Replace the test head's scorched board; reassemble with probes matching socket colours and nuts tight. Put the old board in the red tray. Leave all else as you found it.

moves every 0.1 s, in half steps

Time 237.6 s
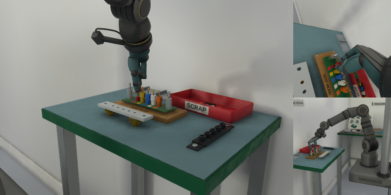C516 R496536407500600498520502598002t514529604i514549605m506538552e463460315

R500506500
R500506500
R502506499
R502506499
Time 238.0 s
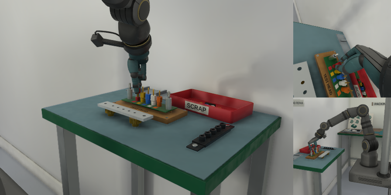C516 R496537407500600499520501598002t514529604i514549605m506538552e463460315

hold
hold
hold
Rt502512496i502487495
R502504499t502515495i502485494
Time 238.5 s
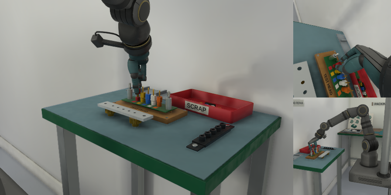C516 R496537407500600499520501598002t514529604i514549605m506538552e463460315

R502506499
R502508499i503484494
R502510499
R502510499
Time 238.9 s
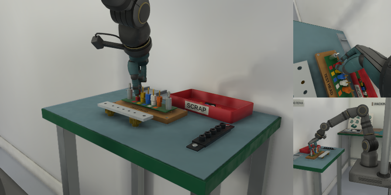C516 R496538407500600499520501598001t514529604i514548606m506538552e464460315

R500512500
R500512500
R500512500
hold
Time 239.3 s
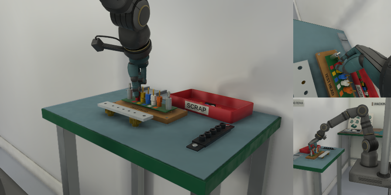C516 R496539407500600499520501598001t514529604i514548606m506538552e464461316

hold
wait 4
R502502499t501513495i501486494
R502500499500500500500t500506498i500493498
Rt500499500i501500500
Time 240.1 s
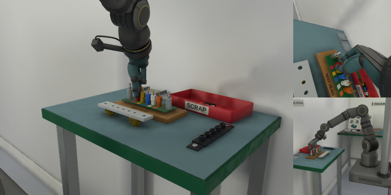C516 R496539407500600499520501598002t514529604i513548605m506538552e464461315

Ri501501500
Rt501499500i501502500
R500498500t500498500i500502500
R500484500t500496500i500504500
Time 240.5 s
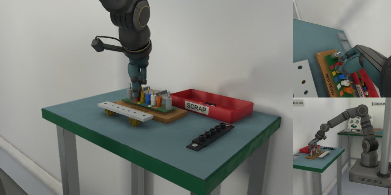C516 R496539407500600499520501598005t514527604i514551606m506538552e464461315

R501470502t499494500i499507500m500499504
R503460501t499496500i499505499m500498506
R503460501m500499507
R502470499i499501500m500500505
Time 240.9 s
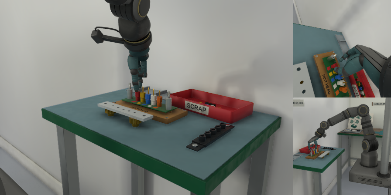C516 R496535407501600499520501598012t513522604i514556605m506536557e462460315

Rm500501504
Rm500500502
Rm500500502
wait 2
Rt500499501i500501501
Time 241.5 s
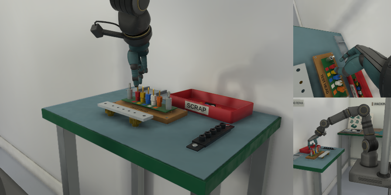C516 R496532407501600499520501598013t513522604i513557606m506536562e461460314

Rt500492502i501509502m499501510
Rt500481501i501520501m498511528
Rt500474499i504525499m498533539
Rt500476497i505522497m500548531
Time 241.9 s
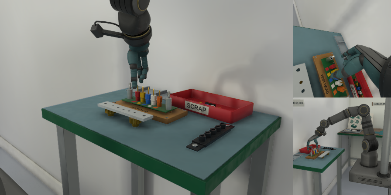C516 R496532407501600499520501598055t513500606i515581607m503555598e461460314

Ri506513497m502542514
Rm502525502
hold
hold
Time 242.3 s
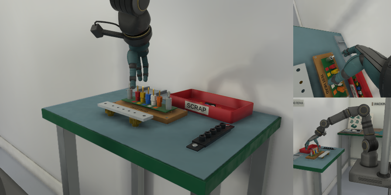C516 R496532407501600499520501598081t513490603i520589604m505590605e461460314

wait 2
R499498498500502500500t500505501i500498500m500498500
R499494494500504500500t500512501i500493501m500493500
R495490485500510500500t500516501i500488501m500488500
R494486479500516500500t500514501i500491500m500488500
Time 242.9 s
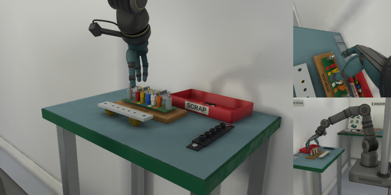C516 R495531406501600499523501597064t513503604i520578607m505581605e459459314

R492484470500520500500t500512500m500488500
R490484467500524500500t500506500i500494499m500488500
R490488462503524501500t500504500i500491499m500495500
R488494463503526501500i500496500m500495500e414500498
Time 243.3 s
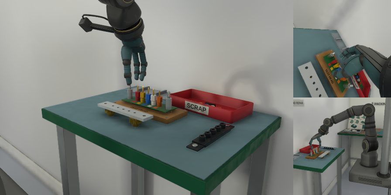C516 R493529400500600500536500593046t513511605i520569605m505569605e447458313

R489506461500526500500t500505500i500502500m500498500
R490514462500526500500t500501500i500498500
R490522462500526500500t500503500m500498500
R488524463500526500500t500509499i500492500m500495499
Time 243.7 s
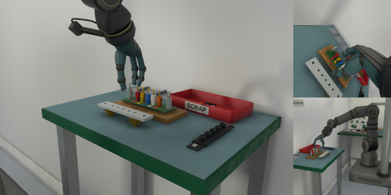C516 R491531394500600500550500587040t513514605i520567605m505566605e434459313

R488524463500526500500t500498500i500498500m500499500
R488524463500524500500t500496500m500501500
R489522465500522500500
R491520469500520500500
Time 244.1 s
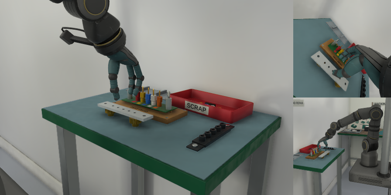C516 R489535388500600500562499579041t513513604i520566605m505566605e425461312

R495518476500516500500
R496516484498510501500
R500510491498506501500
hold
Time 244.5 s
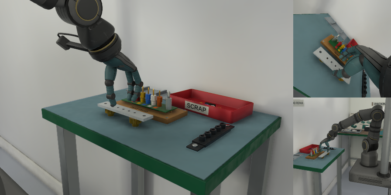C516 R488537385500600500567500575042t513512604i520566605m505566605e421462312

hold
hold
R503512501501498502500
R503524501
R503532501
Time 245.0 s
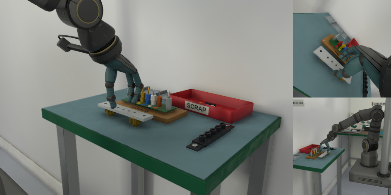C516 R488539385500600500566500575042t513512604i520566605m505566605e423462312

R501528502
R501518502
hold
R502504499
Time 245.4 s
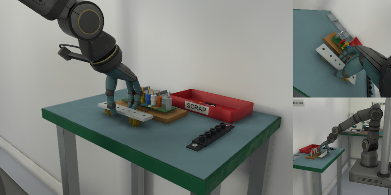C516 R488543385500600500566500575042t513512604i520566605m505566605e425461313

hold
hold
hold
Rt500505500i500495500m500495500
hold
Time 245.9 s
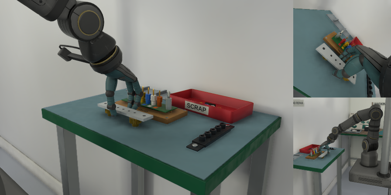C516 R488543385500600500566500575040t513513604i520565605m505565605e425461313

Rt500505500i500495500m500495500
Rt500504500i500495500m500495500
Rt500504500i500495500m500495500
Rt500504500i500495500m500495500
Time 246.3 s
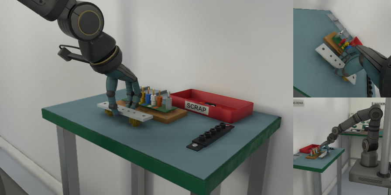C516 R488543385500600500566500575028t513518605i520559606m505559605e425461313

Rt500501500i500499500m500499500
Rt500505499i500498499m500499499
Rt501511498i500496499m500497499
Rt501513497i499494498m500495498
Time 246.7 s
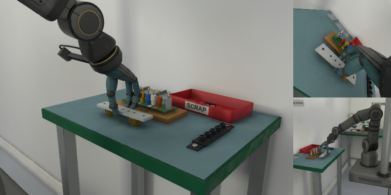C516 R488543385500600500566500575026t513519605i520558605m505558605e425461313

R503492501
R504478503t501512497i499492498m500493498
R512462510
R522448522
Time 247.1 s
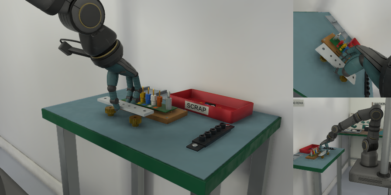C516 R489539386500600500566500575026t513519604i520557605m506557605e424461312

R536442540t501513497i499493499e519498524
R552440559e545492536
R560452566e565490541
R558474563e575490539
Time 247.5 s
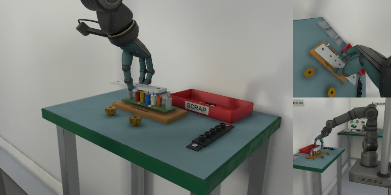C516 R497530395499600500566501575026t513519604i520557606m506557605e430461318

R545494549
R529506532503498501500
R515508517
hold
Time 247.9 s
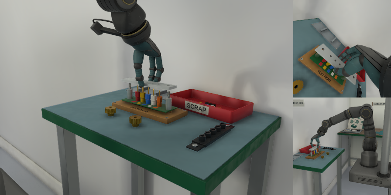C516 R502531401499600500566500575026t513519604i520557606m506557605e439460322

hold
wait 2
R503502501
R505506502498502505500
R506508504
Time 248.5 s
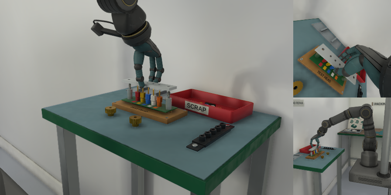C516 R502531401499600500566501575026t513519604i520557606m506557605e440460322

R505510502498502505500
R503508501
R502508499
R502508499
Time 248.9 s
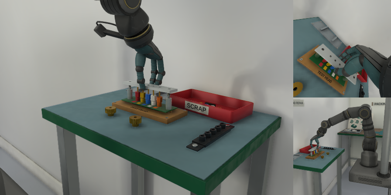C516 R502533401496600500566503575026t513519604i520557606m506557605e440460324

R502510499
hold
hold
hold
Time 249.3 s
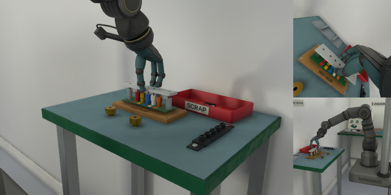C516 R502534401496600500566503575026t513519604i520557606m506557605e440460324

hold
R500502500
R500506500
R500512500
R502514499
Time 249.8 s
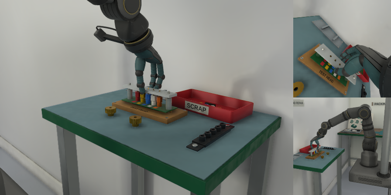C516 R502535401496600500566503575026t513519604i520557606m506557605e440460325

R502512499
hold
hold
hold
Rt501507499i500497499m500497499
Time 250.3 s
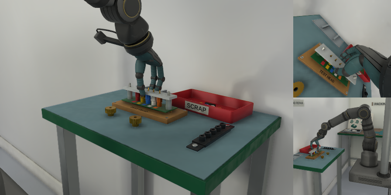C516 R502536401496600500566503575026t513519604i520557606m506557605e441461325

Rt500499500i500499500m500499500
Ri500501500m500501500
R500500500t500499500i500502500m500502500
R500488500t500499500i500503500m500503500
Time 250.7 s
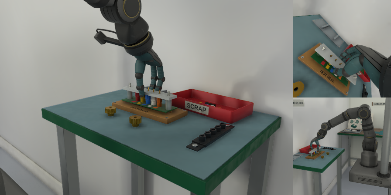C516 R502537401496600500566503575029t513517605i520559606m506559605e440461325

R502474499t500498500i500503500m500503500
R501450497500496500500t500496500i500503500m500503500
R501436493500492500500t500498500i500504500m500503500
R497444481502480499500
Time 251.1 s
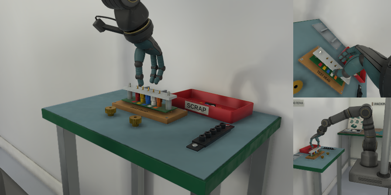C516 R502528401497600500564502577036t513514605i520563606m506563605e441460322

R496468470500470500500i500501500
R492498462500460500500
R493516459500456500500
R492526457502454499500
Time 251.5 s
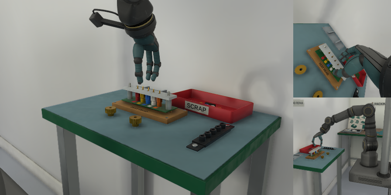C516 R501527395497600499548502588037t513514605i520564606m506563605e443458314

R493528459501454497500
R493530459501454497500
R493528459501454497500
R492530457502454499500
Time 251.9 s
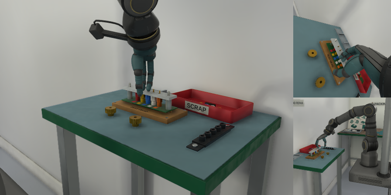C516 R499532388498600499524501597037t513514605i520564606m506563605e443458312

R493528459502454499500
R493530459502454499500
R493528459501456497500
R494524465499464498500
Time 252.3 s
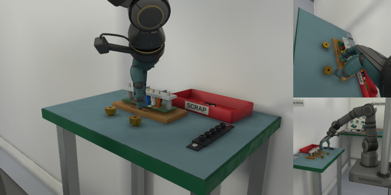C516 R498538380500600501494499600037t513514605i520564606m506563605e446458311

R496518473499472498500
R497510486500484500500
R501504493500492500500
hold
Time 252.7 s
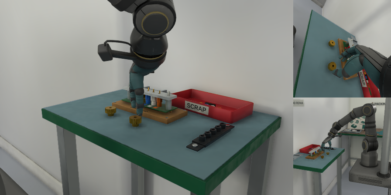C516 R497539378500600500484500599037t513514605i520564606m506563605e448458311

R502500499
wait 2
R496506496
R490512489
R490518489
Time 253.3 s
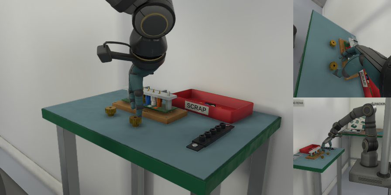C516 R496540377500600500484500599037t513514605i520564606m506563605e447458311

R494522492
R498524496
R499522498
R500514500
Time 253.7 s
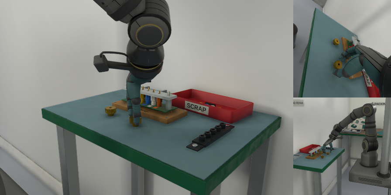C516 R495544376500600500484500599037t513514605i520564606m506563605e448458311

hold
hold
hold
R502500499t500503500i500496500m500497500
Rt500506500i500494500m500495500
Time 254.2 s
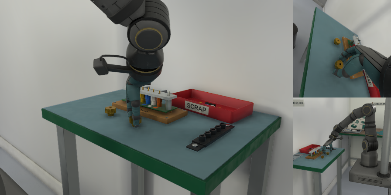C516 R495545376500600500484500599035t513515605i520563606m506563605e449458311

Ri500494500m500495500
Rt500505500i500493500m500495500
Rt500504500i500493500m500495500
Rt500504500i500493500m500495500
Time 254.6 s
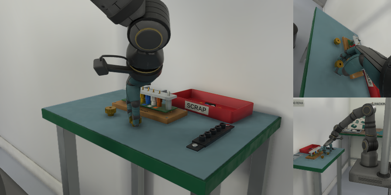C516 R495545376500600500484500599022t513521605i520555606m506557605e449458311

Rt500500499i500498499m500495500
Rt500505499i499497499m499499499
Rt501511497i499495498m499498498
Rt501516496i499493498m499496498
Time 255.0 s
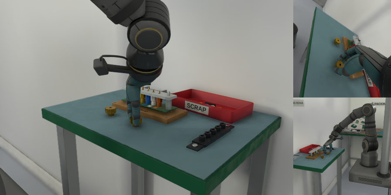C516 R495545376500600500484500599020t513521604i520553606m505555605e449458311

R503498501m500494498
R504484503500496500500i499492498
R508470507500490500500
R518456513500478500500
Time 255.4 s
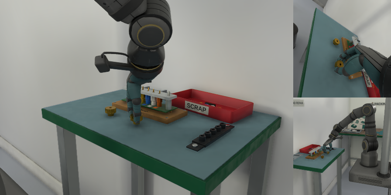C516 R496543376500600500482500598019t512522604i521552606m505555605e448458311

R525452519498466501500
R531454522498458501500
R534460523500454500500
R535464525500454500500
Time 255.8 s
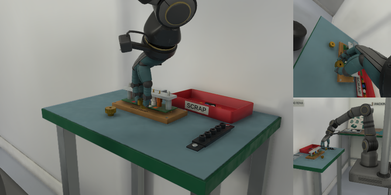C516 R500535380500600500462500592019t512522604i521552606m505555605e458459311

R535466525501454502500
R535466525501454502500
R535466525501454502500
R535466525502454499500e578536517
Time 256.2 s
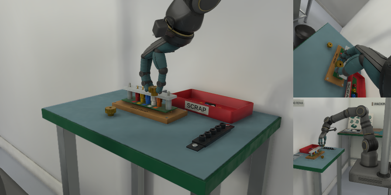C516 R506530384499600500438500578019t512522604i521552606m505555605e471463313

R535472525500454500500
R535486525500456500500t503514497
R532502524500458500500
R525512519500466500500
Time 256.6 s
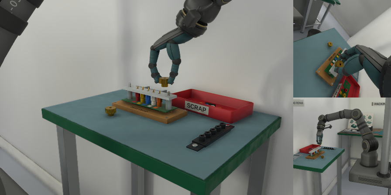C516 R512526388499600500419500559019t513522604i521552606m505555605e484470317

R517514512500476500500
R510508506
hold
hold
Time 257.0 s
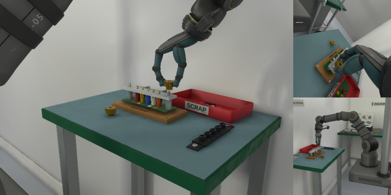C516 R514528390499600500414500550019t513522605i521553606m505555605e488474320

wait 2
R499500498502500499500
R499502498
R499504498
R499504498
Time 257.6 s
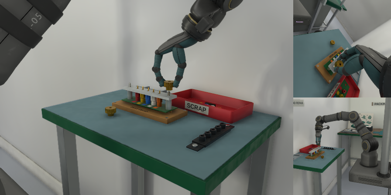C516 R514529390500600500414500550019t513522605i521553606m505555605e488474320

R500506500
R500506500
R502508499
R502508499
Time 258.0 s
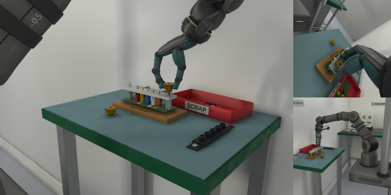C516 R514530390500600500414500550019t513522605i521553606m505555605e488474320

R502508499
R500508500
hold
hold
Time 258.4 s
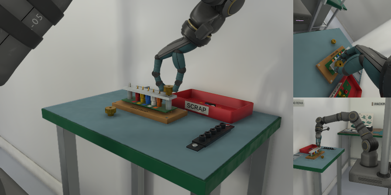C516 R514531390500600500414500550019t513523605i521553606m505555605e488474320

hold
R502500499500538500500
R500500500500576500500
R500500500500614500500t501513496i498491497
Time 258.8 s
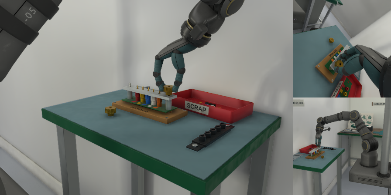C516 R514531390500600500424500564019t513523605i521553606m505555605e485471318

R500500500500630500500
R503500501500640500500t502511497i498493497m500495498
R504500500500640500500t503513496i498492497
R504500498500632500500t503514496m500494498
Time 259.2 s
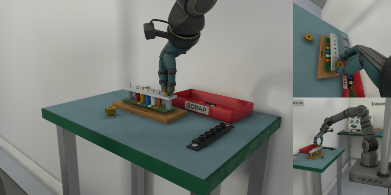C516 R514532390500600500491500600019t512522604i520552605m506555605e466461313

R504500498500622500500
R504500498500610500500
R504500498500600500500
R504500498499592498500
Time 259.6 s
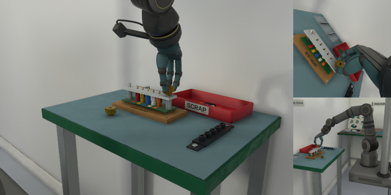C516 R514532390499600500555501583019t513523604i520554606m506555605e453458312

R502502499499590498500
R502500499499596498500
R504500498499602498500
R505500497499612498500t502512497i498490497
